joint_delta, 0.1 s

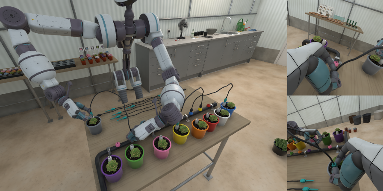R joints 15 105 -50 117 60 22 73, 455 -444 108, 12 72 -68, 99 -17 -1, 0, tips 26 44 133, 27 72 136, 9 56 78. L joints 67 -1 -48 58 86 -71 -12, 675 -278 78, -63 -37 -68, -50 87 -1, 0, tips 27 -44 133, 28 -66 135, 9 -54 89. Torso joints 507. Base. Camera 1145 -426 637, -75 37 -54, 46 89 -3

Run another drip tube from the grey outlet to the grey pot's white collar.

R496500506497493499509500t502525485i506476484m500500500 L496496499483497504486500t501472485i506524482m500500496 T499 B500500500
